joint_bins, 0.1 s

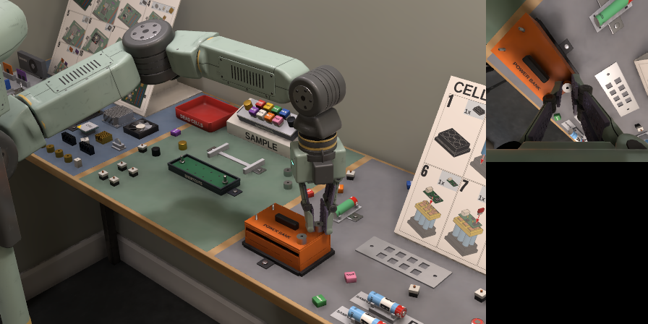R joints 25 105 91 84 76 90 -142, 449 -531 75, 0 0 -100, 56 -83 0, 15. Torso joints 563. Base. Camera -648 -953 856, 78 40 -49, 43 -90 -5

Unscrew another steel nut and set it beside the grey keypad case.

128 129 128 128 127 128 124 16 128 128 128 128
